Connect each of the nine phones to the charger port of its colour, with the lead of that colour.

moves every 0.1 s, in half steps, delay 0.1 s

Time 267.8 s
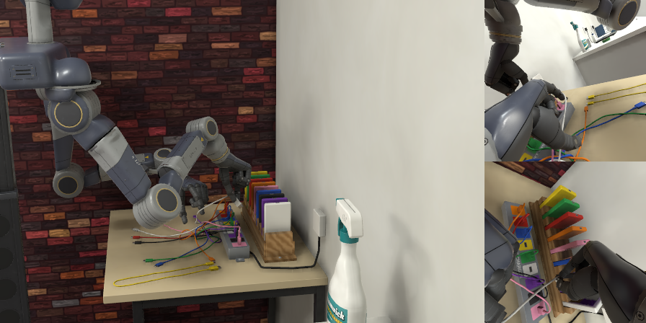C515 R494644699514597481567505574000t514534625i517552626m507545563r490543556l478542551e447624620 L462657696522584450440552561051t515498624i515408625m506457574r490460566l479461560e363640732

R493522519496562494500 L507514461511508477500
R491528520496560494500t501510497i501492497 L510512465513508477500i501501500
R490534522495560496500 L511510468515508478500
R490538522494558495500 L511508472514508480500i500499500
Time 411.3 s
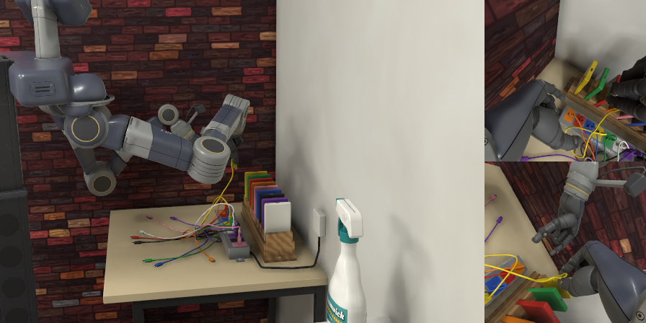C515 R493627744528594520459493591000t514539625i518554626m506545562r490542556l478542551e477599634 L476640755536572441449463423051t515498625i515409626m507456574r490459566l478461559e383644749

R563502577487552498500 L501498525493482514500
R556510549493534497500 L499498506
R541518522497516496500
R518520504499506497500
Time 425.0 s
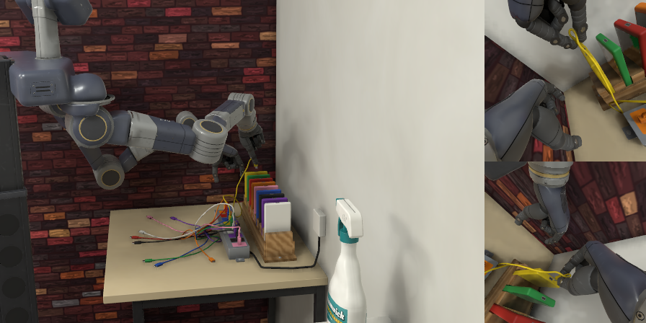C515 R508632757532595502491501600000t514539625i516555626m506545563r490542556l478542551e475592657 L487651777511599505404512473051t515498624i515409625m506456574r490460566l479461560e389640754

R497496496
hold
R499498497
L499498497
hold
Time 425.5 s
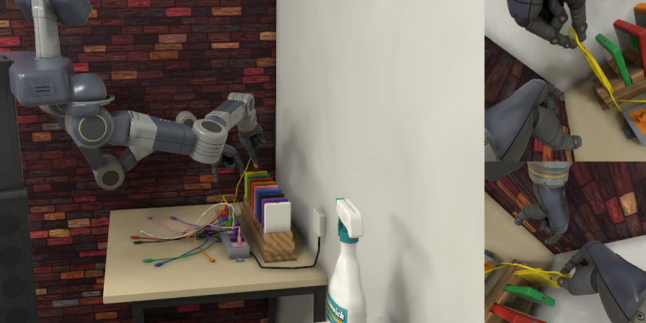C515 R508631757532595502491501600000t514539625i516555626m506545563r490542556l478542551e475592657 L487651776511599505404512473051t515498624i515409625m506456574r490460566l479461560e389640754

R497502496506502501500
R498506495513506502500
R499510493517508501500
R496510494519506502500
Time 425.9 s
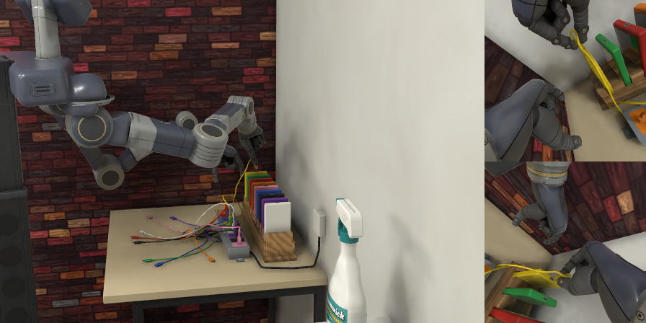C515 R508632757532595506493495600000t514539625i516555626m506545563r490542556l478542551e475594654 L487651776511599505404512473051t515498624i515409625m506456574r490460566l479461560e389640754

R497506496513504502500
hold
hold
hold
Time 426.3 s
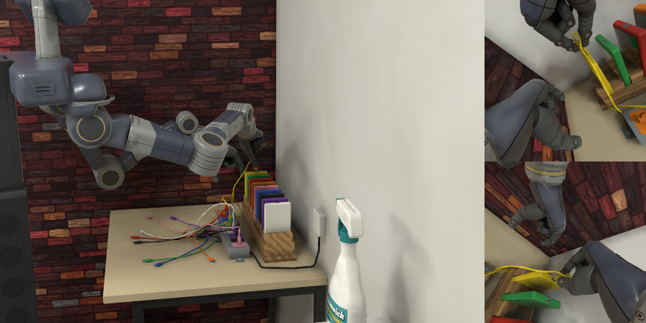C515 R508634757531594513496488599000t514539625i516555626m506545563r490542556l478542551e475599650 L487651776511599505404512473051t515498624i515409625m506456574r490460566l479461560e389640754

hold
hold
R497498496502500501500
R497500496504498502500
R497502496
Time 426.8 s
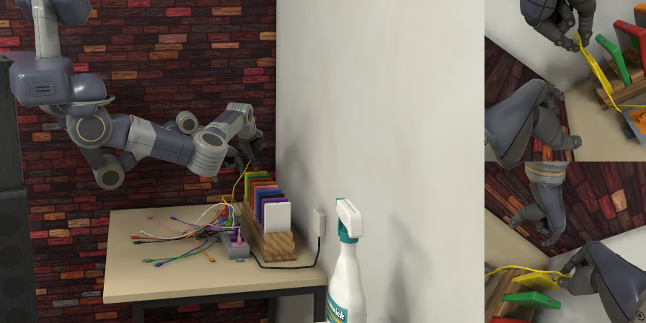C515 R508634757531594513496487599000t514539625i516555626m506545563r490542556l478542551e475599650 L487651776511599505404512473051t515498624i515409625m506456574r490460566l479461560e389640754

R499504497
hold
R496502498501500503500
R502502496500498513500
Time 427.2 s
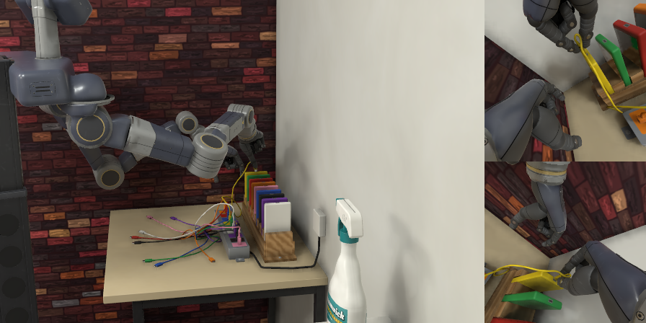C515 R508634757530594514495486599000t514539625i516555626m506545563r490542556l478542551e475600650 L487651776511599505404512473051t515498624i515409625m506456574r490460566l479461560e389640754

R508500497500496524500
R507500499500502524500
R505502498502508519500
R504502497501512516500
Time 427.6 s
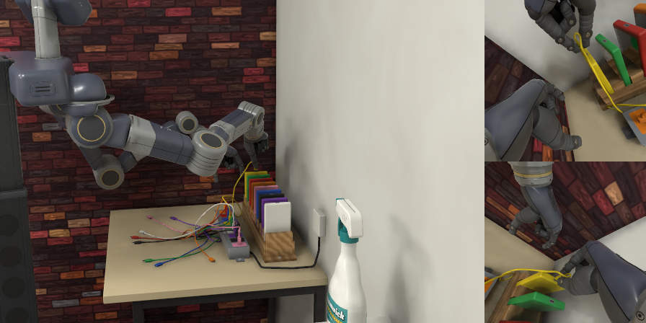C515 R508635757515598515498485599000t514539625i516555626m506545563r490542556l478542551e474599652 L487651776511599505404512473051t515498624i515409625m506456574r490460566l479461560e389640754

R504502495503512517500
R507504495508506520500
R508506493511500519500
R502506496500498504500
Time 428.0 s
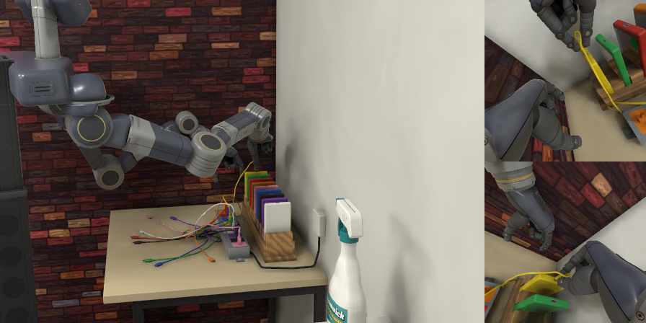C515 R510635756503598519506481598000t514539625i516555626m506545563r490542556l478542551e474600653 L487651776511599505404512473051t515498624i515409625m506456574r490460566l479461560e389640754

R495508502489498490500
R489508499498500481500e503502484
R488510492512500479500
R495510491509500491500
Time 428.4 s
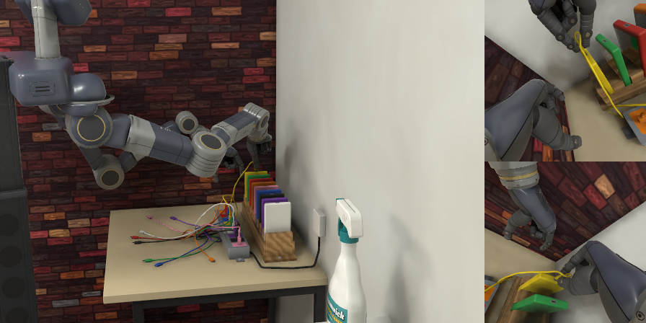C515 R509635756510598519503481598000t514540625i516555626m506545563r490542556l478542551e474600652 L487651776511599505404512473051t515498624i515409625m506456574r490460566l479461560e389640754

R499510497498500504500
R502510501
hold
R498510499497500501500
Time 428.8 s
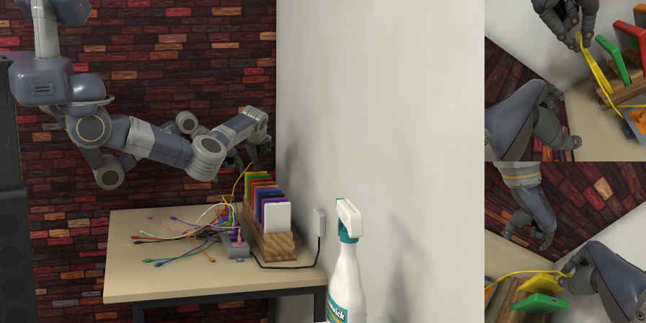C515 R509635756510597521503479598000t513540625i516556626m506545563r490542556l478542551e474602650 L487651776511599505404512473051t515498624i515409625m506456574r490460566l479461560e389640754

hold
hold
R498512495505500504500t503516494i503483493r500501500
R501516494508500506500t504520492i504479491
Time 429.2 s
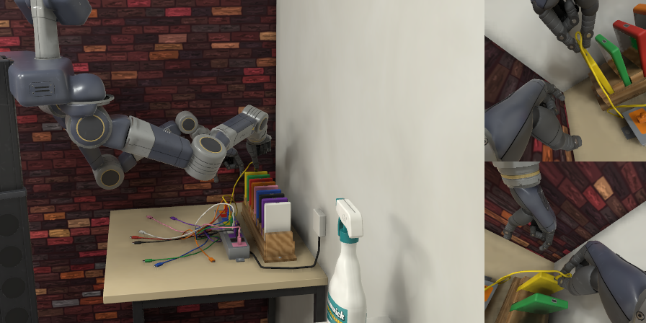C515 R509635756509597521503479598000t513540625i516556626m506545563r490542556l478542551e474601651 L487651776511599505404512473051t515498624i515409625m506456574r490460566l479461560e389640754

R501518498496500505500t504521492
R499518502483500503500i504478491
R494520499492500494500
R492522494505500485500
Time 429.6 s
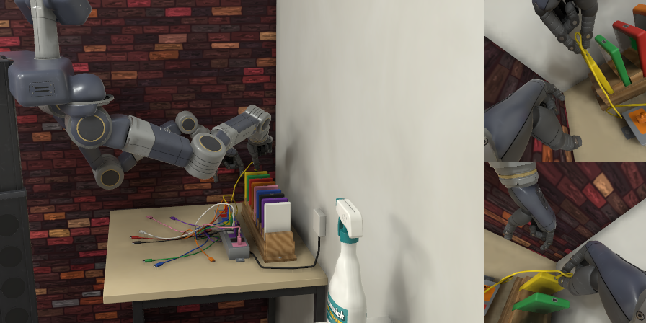C515 R510636756507598519504481598000t513541624i516556626m506545563r490543556l478542551e474601652 L487651776511599505404512473051t515498624i515409625m506456574r490460566l479461560e389640754

R493520492508500488500
hold
R497518496498500499500
hold
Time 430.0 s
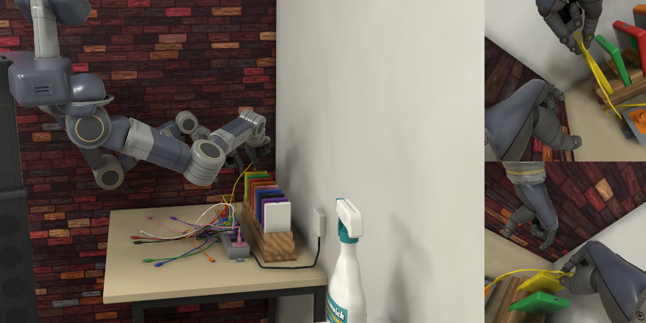C515 R509636756513596524503476597000t511543624i516557627m506545563r490543556l478542551e473604648 L487651776511599505404512473051t515498624i515409625m506456574r490460566l479461560e389640754

hold
R499518497492494503500
R499518497488488506500t507524489i505471486
R500520500488486507500t507525488i505469485
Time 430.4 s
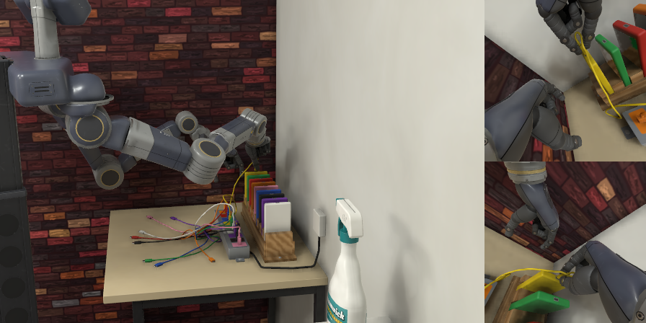C515 R509636756512597522500478598000t511543624i516557627m506545563r490543556l478542551e474604649 L487651776511599505404512473051t515498624i515409625m506456574r490460566l479461560e389640754

R498522499485488508500
R498522499482490509500 L500500500
R498524499485492508500
R496524498489494499500
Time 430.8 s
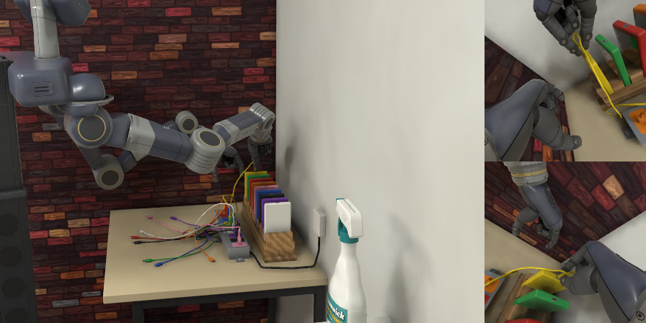C515 R509637756505599514494486599000t511544623i516557627m506545563r490543556l478542551e473599656 L487651776511599505404512473051t515498624i515409625m506456574r490460566l479461560e389640754

R494526495495498491500
R493528492503500493500
R496528489508498502500
R500526491505498509500
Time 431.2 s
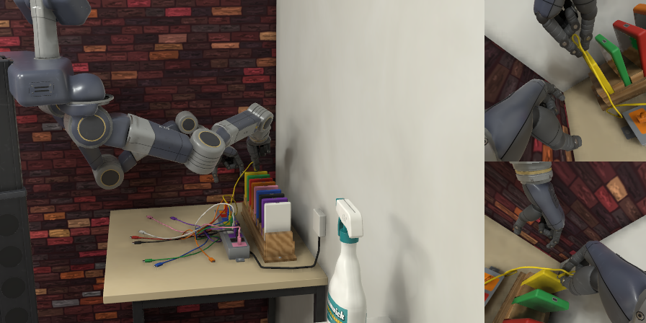C515 R509637756508598516492485599000t510544623i516557627m506545563r490543556l478542551e473599656 L487651776511599505404512473051t515498624i515409625m506456574r490460566l479461560e389640754

R501524494497498512500
R499524497491500505500
R496524498490500497500
hold
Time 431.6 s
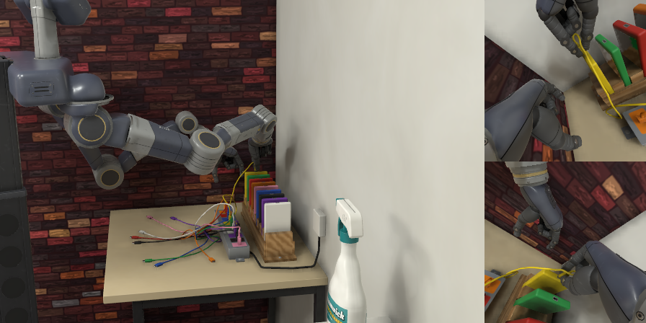C515 R509637756504599516493484598000t510545623i517558627m506545563r490543556l478542551e473599657 L487651776511599505404512473051t515498624i515409625m506456574r490460566l479461560e389640754

hold
hold
R497518496
R498512499t507520492i504472488e499494502
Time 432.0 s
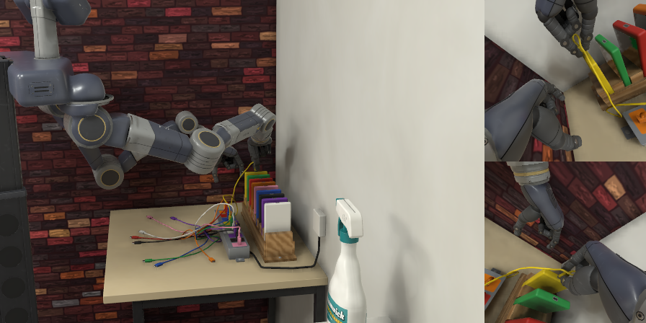C515 R509637756505599515492485599000t510545623i517558627m506545563r490543556l478542551e473599657 L487651776511599505404512473051t515498624i515409625m506456574r490460566l479461560e389640754

R498506499t507517493i504475489
R499502497t506515495i503477491
R499502497t506514495i503479492
Rt506514495i503480492
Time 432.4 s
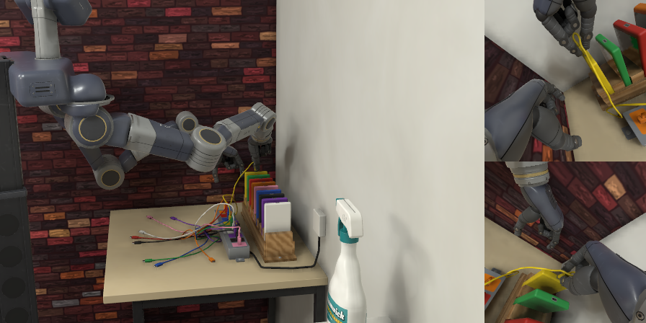C515 R509637756504599514492486599000t511543624i517557627m506545563r490543556l478542551e474597657 L487651776511599505404512473051t515498624i515409625m506456574r490460566l479461560e389640754

Rt505513495i502481493
Rt505513496i503482494
Rt506513496i503483494
R495504497t505512496
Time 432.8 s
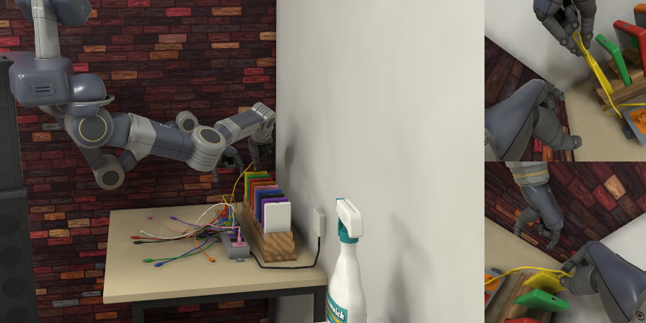C515 R509637756504599514492486599000t511542624i517557627m506545563r490543556l478542551e474597657 L487651776511599505404512473051t515498624i515409625m506456574r490460566l479461560e389640754

R493504497
hold
R495504497
hold
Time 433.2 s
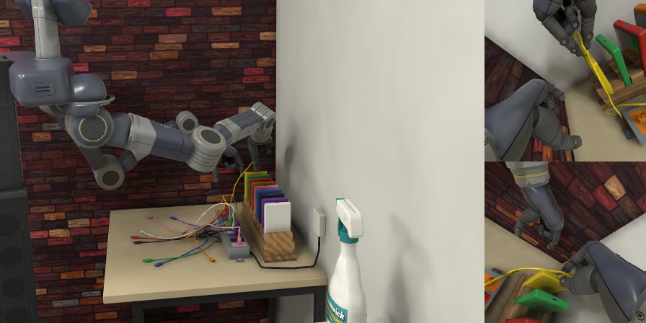C515 R509637756504599514492486599000t511542624i516557627m506545563r490543556l478542551e474597657 L487651776511599505404512473051t515498624i515409625m506456574r490460566l479461560e389640754

hold
R496502498t505510497i502486495m500500501l500500501
R498500499t505502499i501493497m500500502r500499502
R498498499t505493500i500502498m500500506r500498507l501499504
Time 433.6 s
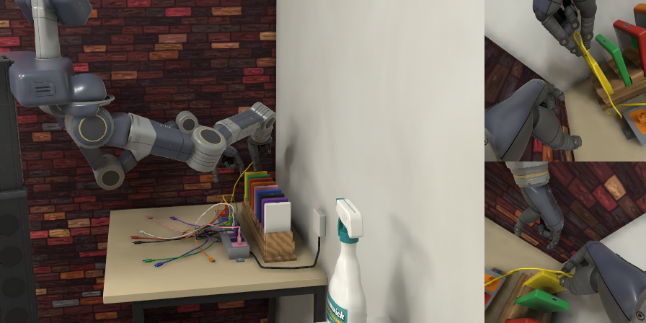C515 R509637756504599514492487599000t511542624i516557627m506545563r490543556l478542551e474597657 L487651776511599505404512473051t515498624i515409625m506456574r490460566l479461560e389640754

R498498499t504490501i499505499m500499506r500498509l501498505
R500494500496496498500t503491500i499507499m500499505
R502490501492494498500m500500503r500500504
R501488503491492500500t500498500i499502500m500500503l500500502
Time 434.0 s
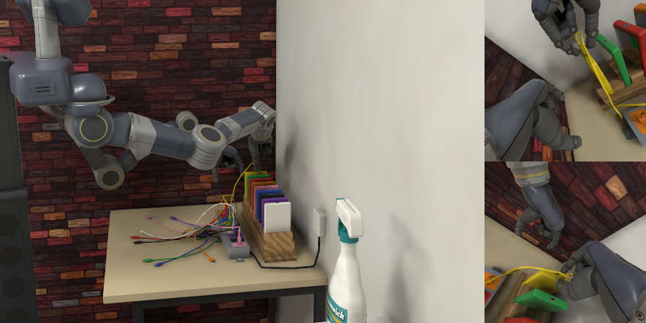C515 R509636757504599512490489599006t515532624i516562625m506544570r490540565l479540556e473596658 L487651776511599505404512473051t515498624i515409625m506456574r490460566l479461560e389640754

R500488504490492502500
R501488503490492502500t500501500m500500502l500500502
R499488502493492501500i500499500m500500502
R498492499496496500500
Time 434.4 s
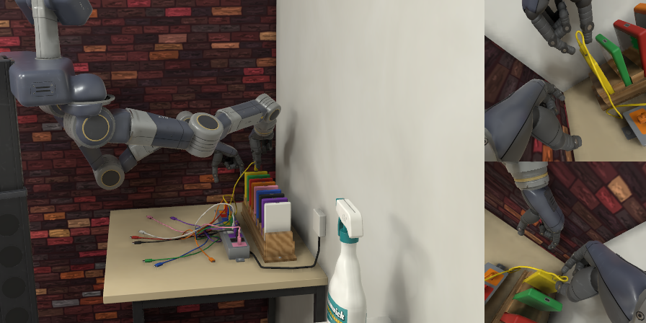C515 R510634758503600505484496599007t515531624i515563625m507544572r490540566l478540558e472590666 L487651776511599505404512473051t515498624i515409625m506456574r490460566l479461560e389640754

Rl500499501
hold
R497498496
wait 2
R495498496t500505500i501496500
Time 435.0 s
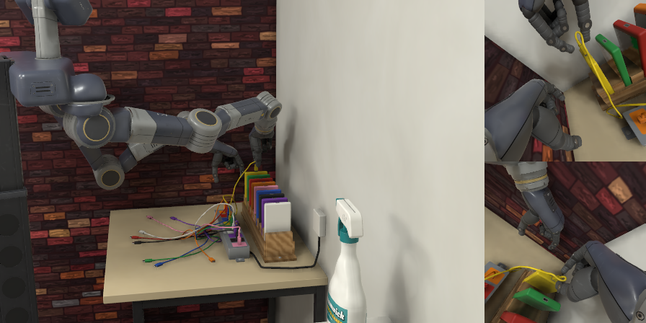C515 R510633758502600503483497599007t515531624i515562625m507544574r490540566l478539559e471588669 L487651776511599505404512473051t515498624i515409625m506456574r490460566l479461560e389640754

R494498495
Rt500505500i501496500
Rt500505500i500496500
Rt500504500i500496500
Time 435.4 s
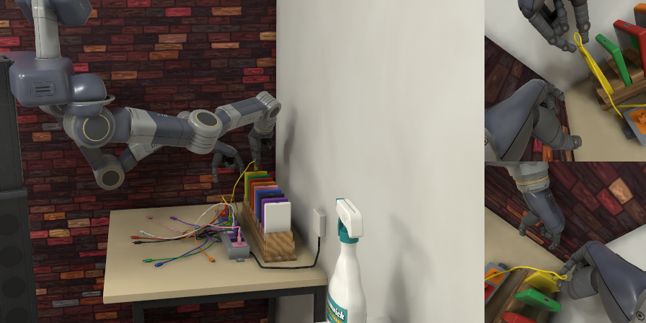C515 R510633757503600503483497599001t515536624i516559625m507544574r490540566l478539559e471588668 L487651776511599505404512473051t515498624i515409625m506456574r490460566l479461560e389640754

Rt500505500i500495500
Rt500505500i500500499
Rt500504499i501496499
R497500496t501512496i502486496m500500499r500500498l501500499
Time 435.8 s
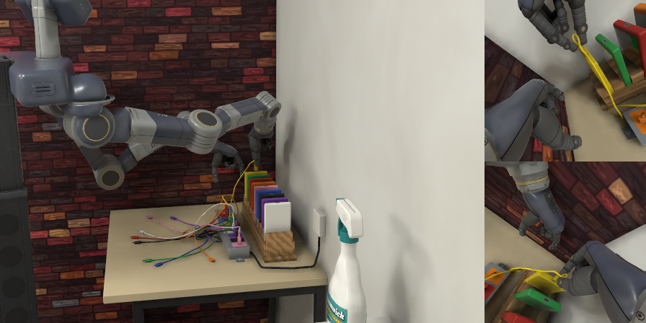C515 R510633758502600504483497599000t515539625i516557626m507544574r490540566l478539559e471588668 L487651776511599505404512473051t515498624i515409625m506456574r490460566l479461560e389640754

R496502494t502520492i504477492m500500497r500500497l501500497
R496504494t503525489i505473488
R497510492m500500497r500500497l501500497
R496516494i505474488m500500497r500500497l501501498
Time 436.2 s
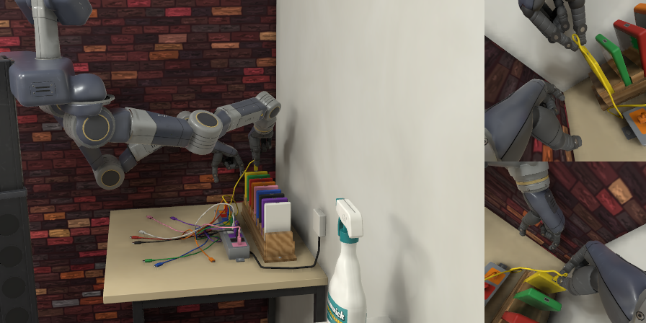C515 R510633757503600504483497599000t515541624i516555626m507544571r490540563l479539557e471589667 L487651776511599505404512473051t515498624i515409625m506456574r490460566l479461560e389640754

R498520495m500500497l501501498
R498524495m500500497r500500497l500500498
R499526493
R500528491t503522491i505475489m500500497r500500497l500500498
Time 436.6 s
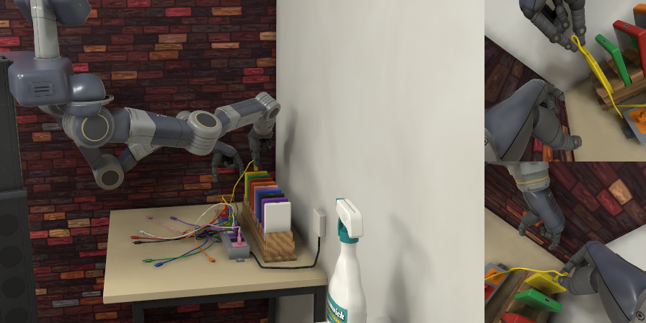C515 R509633757503600505483496598000t515542624i516555626m507544568r490540561l480540555e471589667 L487651776511599505404512473051t515498624i515409625m506456574r490460566l479461560e389640754

Rt502516494i503480492m500500497
Rt502512496i503484494r499501499l500501499
R500526491t501513495i500482493m499500500r499502500l500501500
hold
